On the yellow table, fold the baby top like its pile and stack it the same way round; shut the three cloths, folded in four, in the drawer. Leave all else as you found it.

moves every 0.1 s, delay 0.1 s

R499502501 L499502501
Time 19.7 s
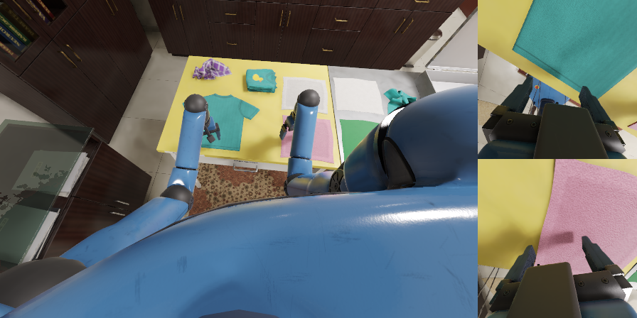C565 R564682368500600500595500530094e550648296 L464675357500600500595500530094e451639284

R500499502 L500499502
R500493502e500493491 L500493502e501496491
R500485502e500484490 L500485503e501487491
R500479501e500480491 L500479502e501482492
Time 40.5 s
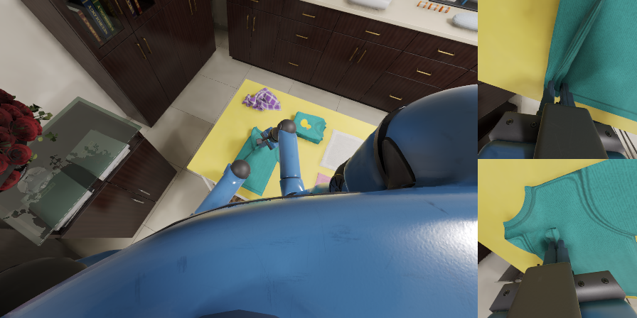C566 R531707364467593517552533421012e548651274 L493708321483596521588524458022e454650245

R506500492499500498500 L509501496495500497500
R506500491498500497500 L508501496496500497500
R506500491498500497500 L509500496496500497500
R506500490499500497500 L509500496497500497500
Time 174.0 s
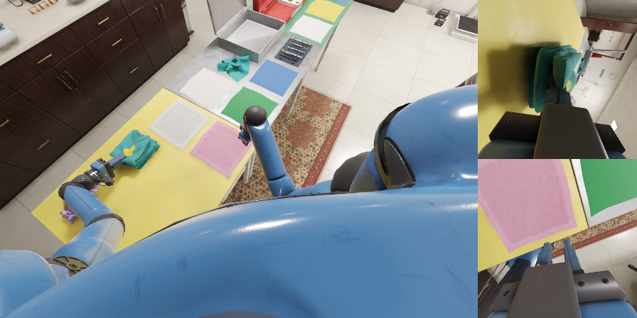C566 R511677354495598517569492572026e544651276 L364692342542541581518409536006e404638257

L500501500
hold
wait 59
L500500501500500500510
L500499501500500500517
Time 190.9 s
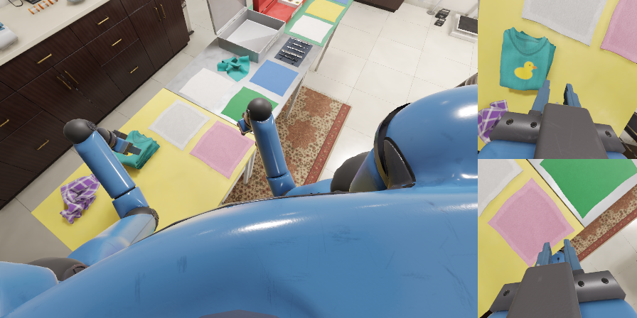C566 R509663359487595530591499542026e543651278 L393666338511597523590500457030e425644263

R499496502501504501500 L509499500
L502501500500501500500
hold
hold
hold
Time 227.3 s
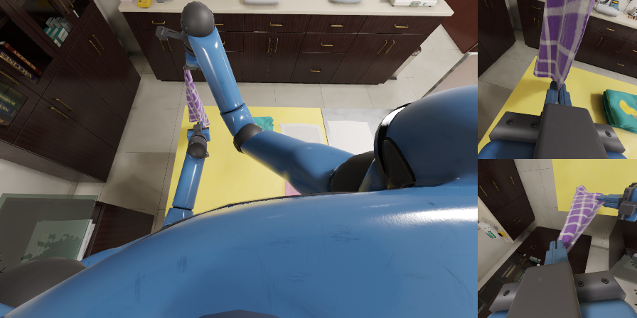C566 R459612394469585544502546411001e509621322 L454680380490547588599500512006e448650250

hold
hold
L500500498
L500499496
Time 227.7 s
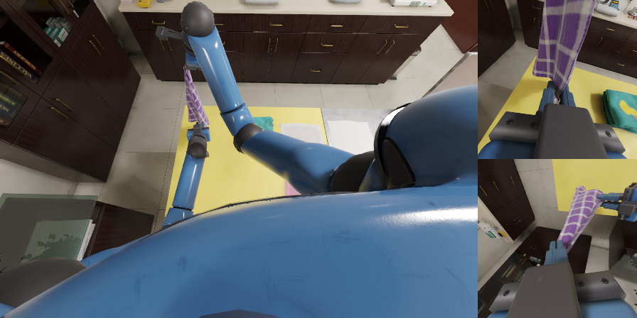C566 R459612394469585544502546411001e509621322 L454680380490547588599500512016e448650250

L500499495
L500498495
L500499496
hold
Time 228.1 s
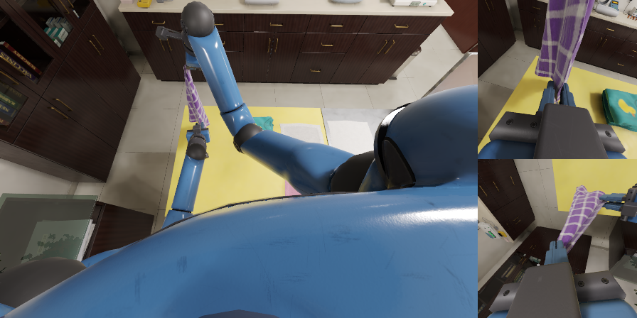C566 R459612394469585544502546411001e509621322 L454679378490547588599500512016e447650248

hold
L500501500500500500492
L500501500500500500492
L500501500500500500492
hold
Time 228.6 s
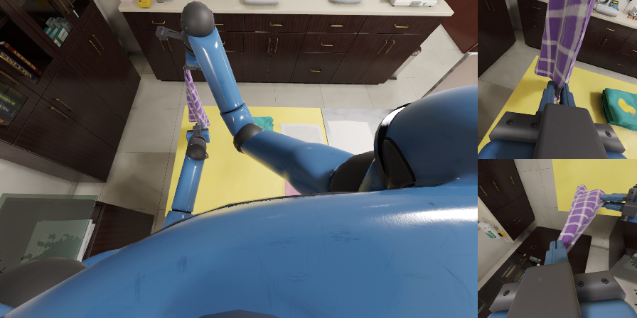C566 R459612394469585544502546411001e509621322 L454679378490547588599500512015e447650247

L500500500500500500495
hold
L500501500
hold
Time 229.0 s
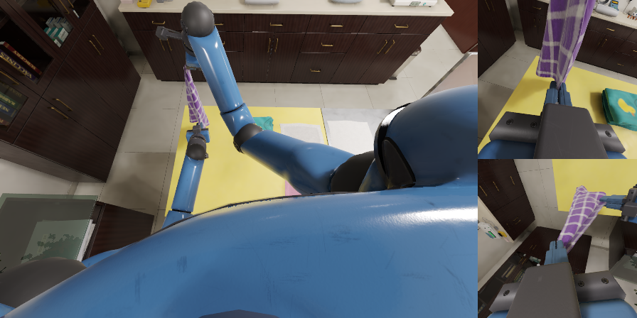C566 R459612394469585544502546411001e509621322 L454679378490547588599500511006e447650247

hold
hold
hold
hold
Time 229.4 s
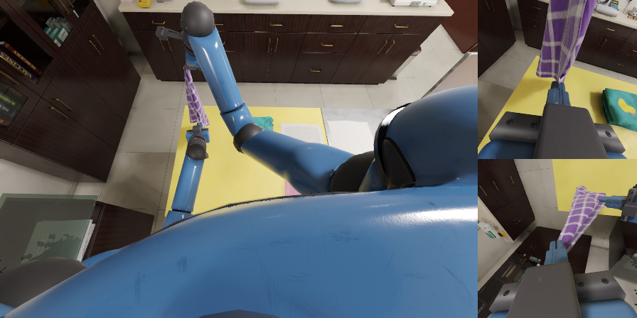C566 R459612394469585544502546411001e509621322 L454679378490547588599500512002e447650247

hold
hold
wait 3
R501501499 L497500499499502500500
R503501499500499499500 L494499498499504500500
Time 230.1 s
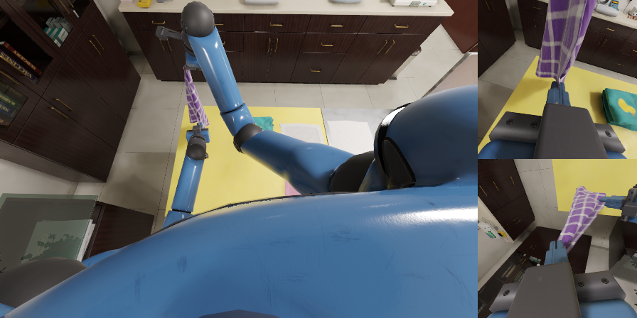C566 R459612394469585544502546411001e509621322 L454679378490547588599500511002e447650247

R505501498501499498500 L491497497499507500500
R505501497 L489495496498509500500
R505501496501499498500 L487494496498510500500
R507501496502499498500 L486494496498510500500
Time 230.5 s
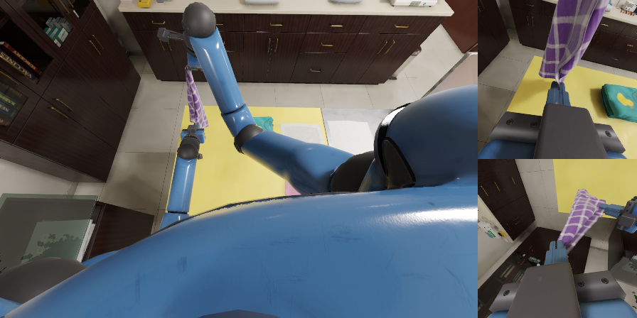C566 R461612393470585544503547412001e509621322 L450677377498549587600500502002e446651246

R507501496502499498500 L486493496498510500500
R507501496502499498500 L487492496498510500500
R507501495502499498500 L487491496498510501500
R507502495 L487491496498510502500
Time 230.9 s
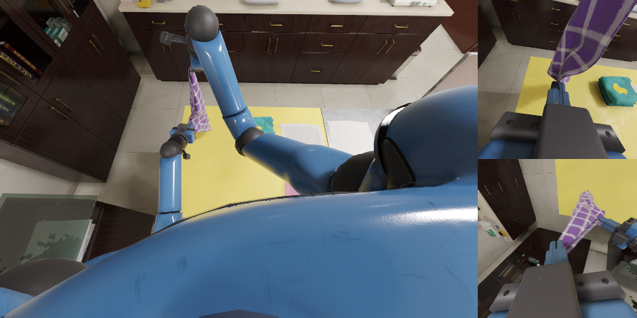C566 R464612392472584546507550413001e510623321 L444674375512552585599500487002e444651246

R507502495502500499500 L487489496498510504500
R508502494503499499500 L486488497499509505500
R508502493503499499500 L485488497499508505500
R509502493503499499500 L485487497499508506500
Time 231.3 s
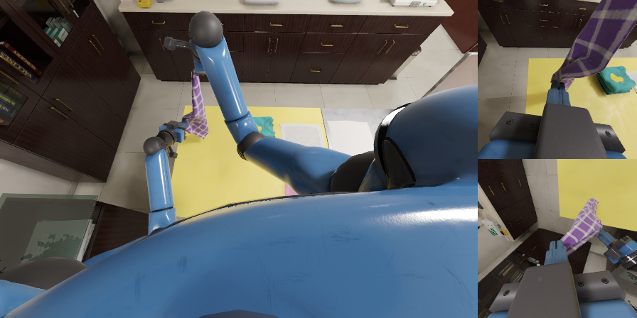C566 R467612389473583549509552415001e512626318 L438669373521555581596504472002e442650248

R509502493503499499500 L485486497499508506500
R509502493503499500500 L485485497499508505500
R508503493503499500500 L485485497498508505500
R507502493503499499500 L486484497498508506500
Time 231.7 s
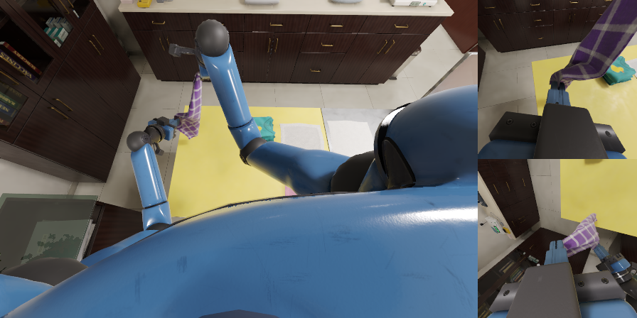C566 R471613386473581552510556418001e514629315 L432662372526558577591511461002e439649252

R507503493503499499500 L487485497499509506500
R506503494503499500500 L488485497499509505500
R505503495503499500500 L489485497499508505500
R504503496502499499500 L491486497499507506500
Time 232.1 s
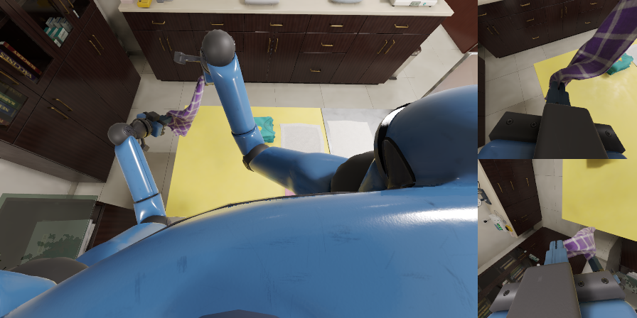C566 R474613383473579555512560421001e516633312 L426655371531562572584518449002e435647258

R503503497502499499500 L492487497499506507500
R502503497502499500500 L492487496500504509500
R502503498502499501500 L492486496501503510500
R502502498502499501500 L493487496501503510500
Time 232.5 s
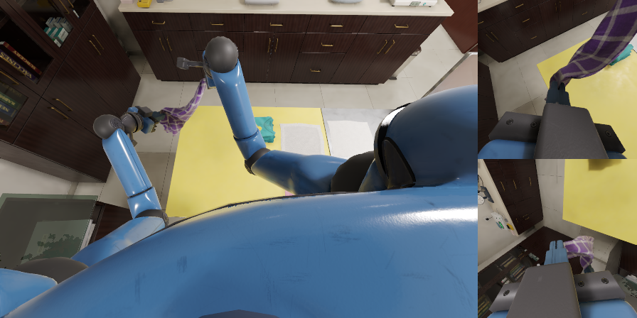C566 R475614382473577557514562423001e518635309 L422648369530566569577526442002e433646262

R502503497 L494487496500503510500
R501504497501499500500 L494487496500502510500
R501503498502499500500 L493487496501502510500
R501503499 L494488496501503511500
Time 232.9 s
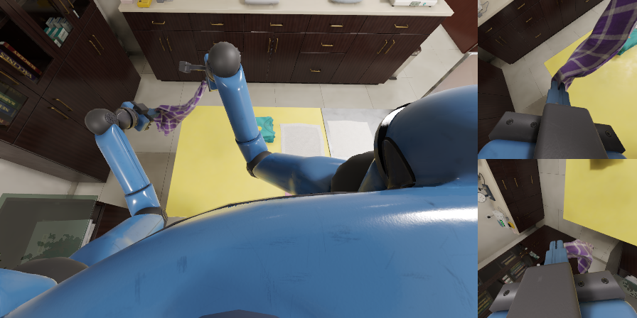C566 R476615381471576558515564424001e519636307 L419642368523569569569538439002e432645265

R501504498501499501500 L494488496501503511500
R501504498502499501500 L495487495501503510500
R502504498 L495487495500503510500
R501504498501499500500 L496488495500502510500
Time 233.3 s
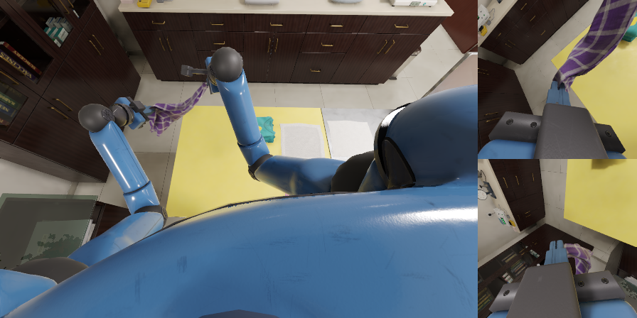C566 R476616380470574560515566426001e521638305 L416636366514571569560550437002e432644266

R501504499501499500500 L496488495501502510500
R501504499502499501500 L497488495501503510500
R501504499 L497488495501503510500
R501504499502500500500 L497488495501503510500
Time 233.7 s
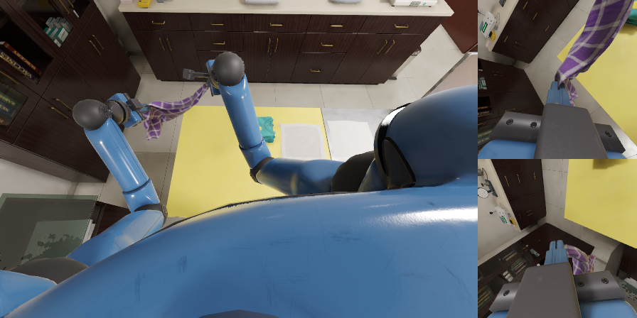C566 R477618379469573561516567428001e522640303 L414631363506572569549558435002e432644268

R501505499502499500500 L498489495501503511500
R500505499 L499489495501502511500
R500504499501500501500 L500489494500502510500
R500504499501500500500 L500490495500502509500
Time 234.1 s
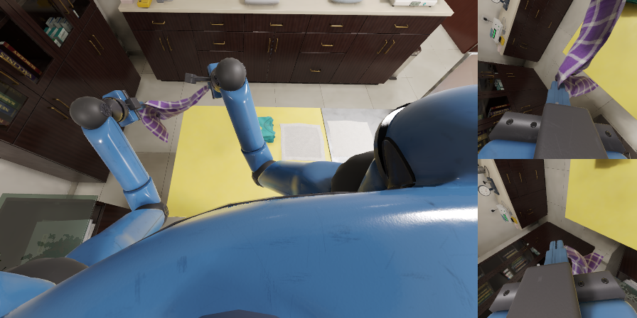C566 R477619379468571562516569429001e524641301 L413625361497571570536566435002e433643269

R500504500501499500500 L500492496501502507500
R500503500 L500495497500502505500
R501502500501500500500 L500498498
hold
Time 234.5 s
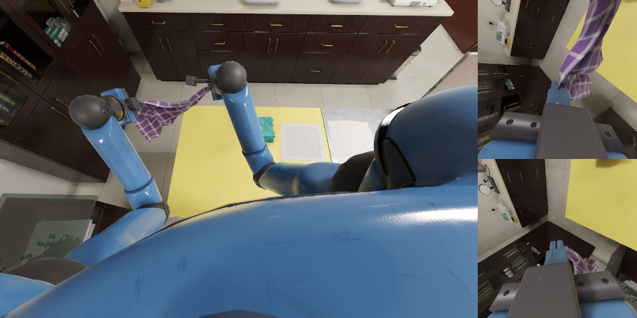C566 R477621379467571563517570430001e525642300 L413621359492570571527570434002e433643270

hold
L500501500501500500500
hold
hold
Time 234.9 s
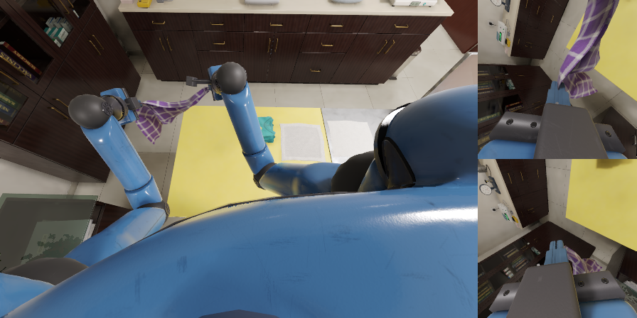C566 R477621379467570563517570431001e525642300 L413621359491570571526570434002e433643270

hold
hold
hold
hold
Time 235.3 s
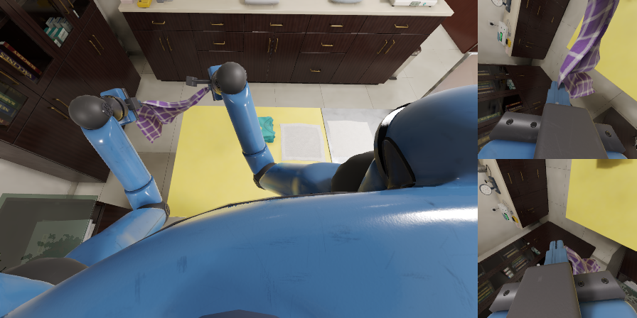C566 R477621379467570563517570431001e525642300 L413621359491570571526570434002e433643269

hold
hold
hold
hold
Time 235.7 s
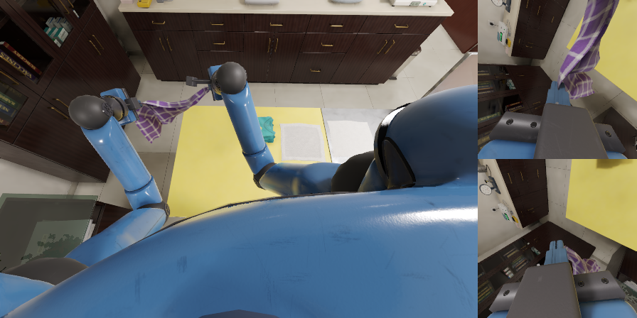C566 R477621379467570563517570431001e525642300 L413621359491570571526570434002e433643269

hold
hold
hold
hold
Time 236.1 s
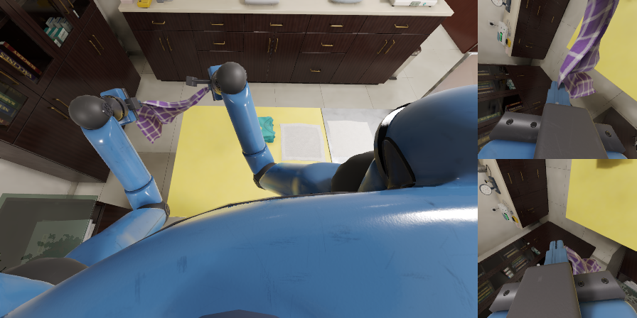C566 R477621379467570563517570431001e525642300 L413621359491570571526570434002e433643269

hold
hold
hold
hold
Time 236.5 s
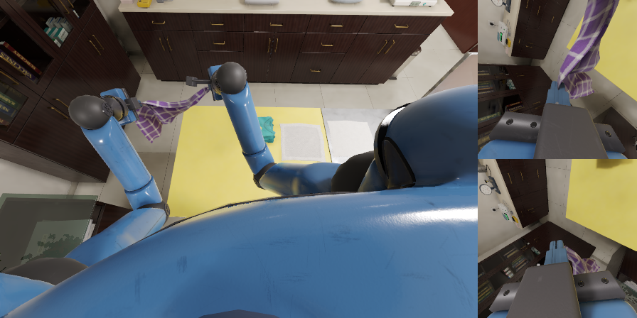C566 R477621379467570563517570431001e525642300 L413621359491570571526570434002e433643269

hold
hold
hold
hold
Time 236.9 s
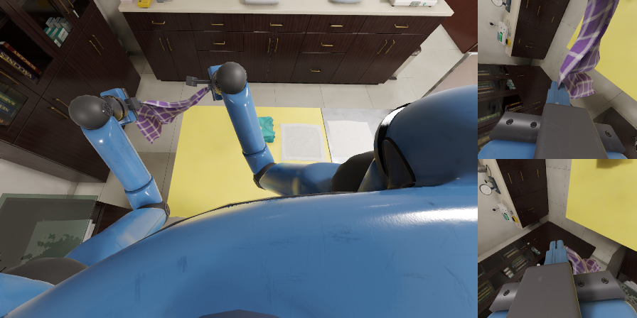C566 R477621379467570563517570431001e525642300 L413621359491570571526570434002e433643269

hold
L500501500500500500509
L499501499
L497501499
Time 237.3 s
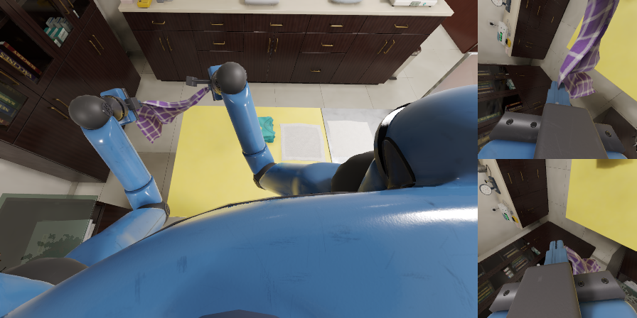C566 R477621379467570563517570431001e525642300 L413621359492570571526570434002e433643269

L496501499
L497501499500500500509
L497500499
L497500498
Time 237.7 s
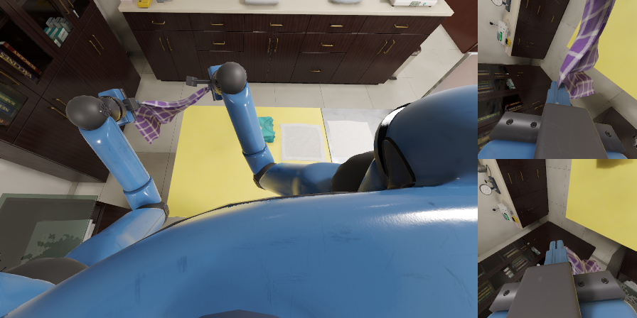C566 R477621379467570563517570431001e525642300 L412621359492570571526570434002e433643269

L497501498
L497501499
L497501499
L497501499
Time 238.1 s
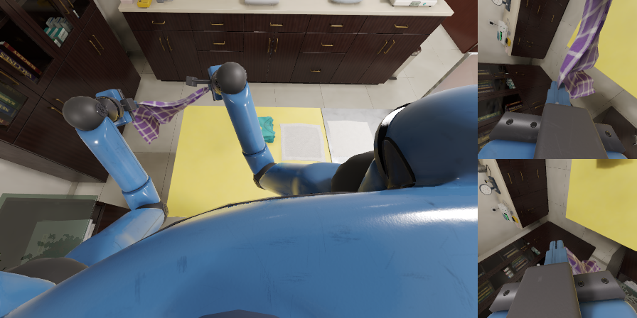C566 R477621379467570563517570431001e525642300 L410621358491570571526570434002e432643269

L497501499
L497501499
hold
hold
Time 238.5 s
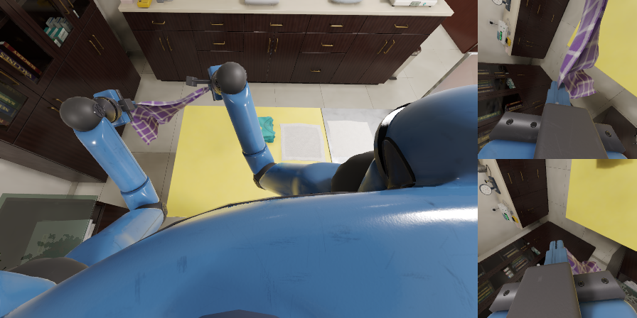C566 R477621379467570563517570431001e525642300 L409621358492570571526570434002e432643269

hold
hold
hold
hold
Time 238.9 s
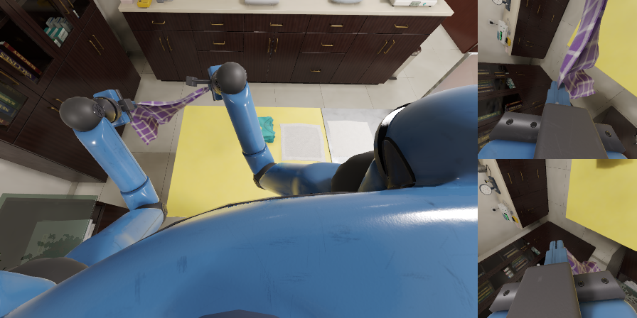C566 R477621379467570563517570431001e525642300 L409621358492570571526570434002e431643269

L498501499
L497501499
L497501498
L497501498
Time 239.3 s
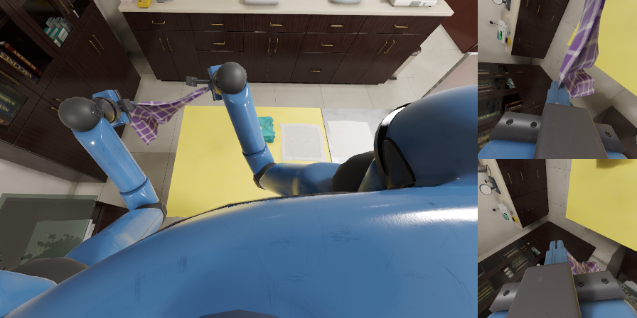C566 R477621379467570563517570431001e525642300 L408621358492570571526570434002e431643269

L497501499
L497501499
L497500499
L498501499
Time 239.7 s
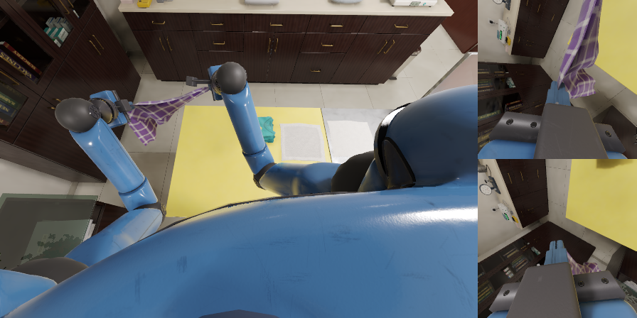C566 R477621379467570563517570431001e525642300 L406621357492570571526570434002e431643269

L499501499
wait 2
L500501500
hold
L498501500
L496501499
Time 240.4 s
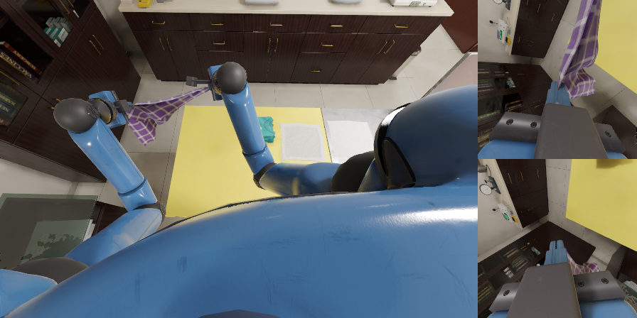C566 R477621379467570563517570431001e525642300 L406621357492570571526570434002e430643269

L496501498
L496501498
hold
hold
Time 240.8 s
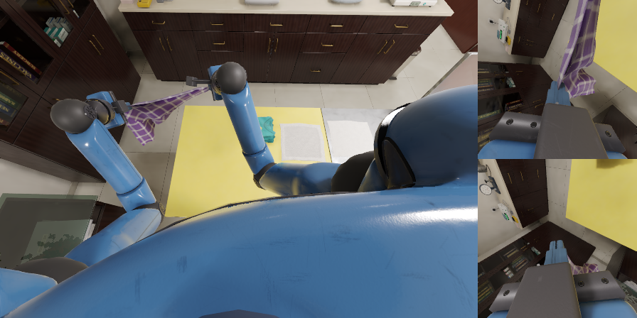C566 R477621379467570563517570431001e525642300 L404621357492570571526570434002e430643268

L500500500
hold
hold
hold
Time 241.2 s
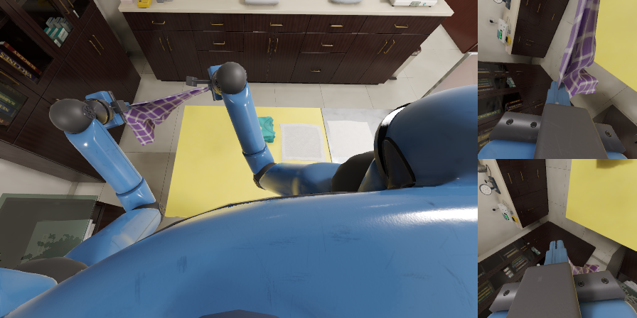C566 R477621379467570563517570431001e525642300 L404621357492570571526570434002e429643269

hold
hold
hold
hold
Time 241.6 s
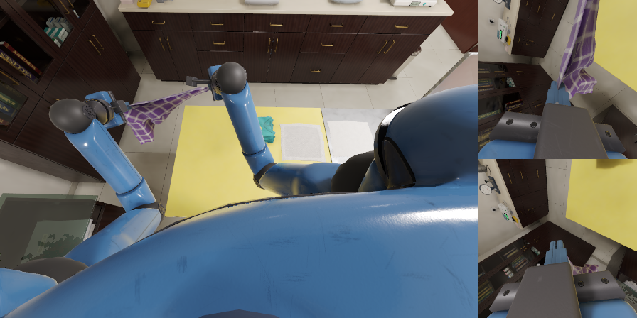C566 R477621379467570563517570431001e525642300 L404621357492570571526570434002e429643269

hold
hold
hold
hold
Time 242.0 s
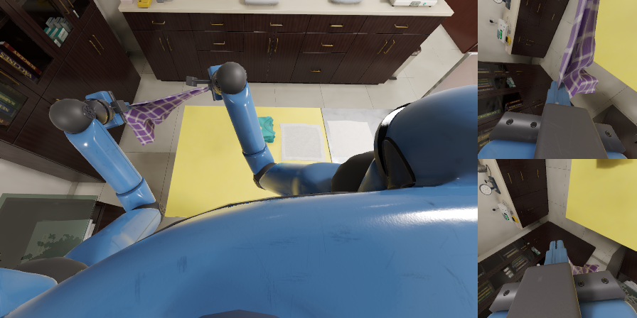C566 R477621379467570563517570431001e525642300 L404621357492570571526570434002e429643269

hold
hold
hold
hold
L499501499
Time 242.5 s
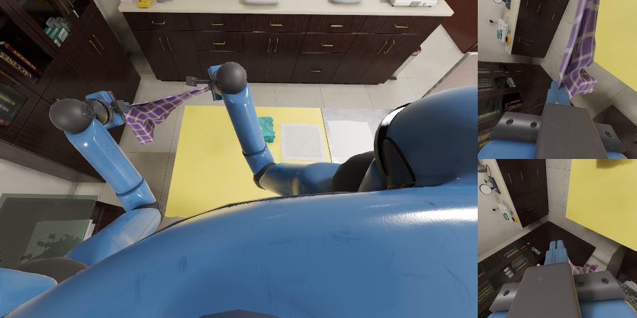C566 R477621379467570563517570431001e525642300 L404621357492570571526570434002e429643269

L498501499
L497501499
L496501498
L497501498
